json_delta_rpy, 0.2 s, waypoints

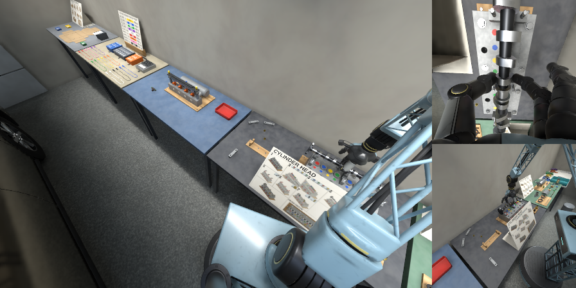R 600 -272 192, 0 0 -100, 93 -36 0, 28, tips 0 -25 175, 30 95 176, 0 27 178, -30 94 176. Base. Camera 9 227 939, 54 20 -82, 35 -94 0

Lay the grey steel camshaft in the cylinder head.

{"arm": {"position": {"x": -5.4, "y": -22.5, "z": 0.8}, "rotation": {"roll": -0.3, "pitch": -0.2, "yaw": 0.0}, "grip": 0.09, "thumb": {"thumb_x": 0.0, "thumb_y": 27.0, "thumb_z": -12.2}, "index": {"index_x": 0.0, "index_y": 0.8, "index_z": -0.2}, "middle": {"middle_x": 0.0, "middle_y": -44.4, "middle_z": -23.0}, "ring": {"ring_x": 0.0, "ring_y": 0.1, "ring_z": -0.1}}, "base": {"forward": -0.1, "left": 0.0, "turn_left": 0.0}}
